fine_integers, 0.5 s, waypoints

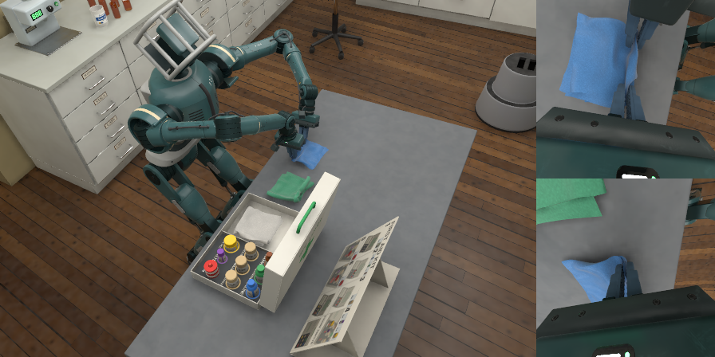R 420 135 20, 6 14 -99, -100 -3 -6, 6. L 417 223 21, 7 -47 -88, -100 -1 -8, 6. Base. Camera 1073 -1016 1343, -38 55 -74, 87 49 -8
41963,13550,2025,-21569,20867,835,633,41709,22293,2103,19667,-19881,5724,575,0,0,0

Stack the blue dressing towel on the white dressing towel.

42525,13436,4890,-21552,20733,685,750,42266,22201,4914,19686,-19988,5911,0,-3,11,1
